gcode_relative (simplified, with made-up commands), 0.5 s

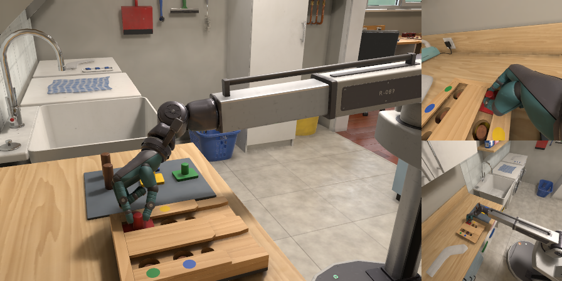R 872 198 942, -8 70 -71, 99 11 0, 0, tips 16 34 122, 16 63 122, 7 32 70, -8 29 64, -17 31 56. Base. Camera 874 807 1339, -21 -90 -38, -97 23 0

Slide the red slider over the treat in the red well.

G91 G1 X0.0 Y0.0 Z0.0 A0.0 B0.0 C0.0 S15.1
M100 (thumb) -3.5 -30.3 5.6
M100 (index) -0.9 19.1 3.8
M100 (middle) 0.0 1.1 0.3
